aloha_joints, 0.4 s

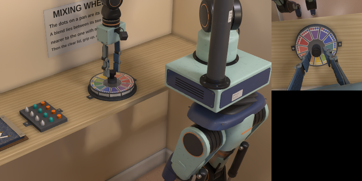R joints 29 52 61 124 -67 48 -112, 402 145 87, 2 0 -100, -17 99 0, 45. Torso joints 421. Base. Camera -773 1053 861, 65 -57 -51, -66 -75 1
[0.499, 0.900, 1.073, 2.165, -1.176, 0.844, -1.963, 0.32, 0.421, 0.000, 0.000, 0.000]

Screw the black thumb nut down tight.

[0.518, 0.931, 1.102, 2.158, -1.193, 0.882, -2.242, 0.14, 0.421, 0.000, 0.000, 0.000]
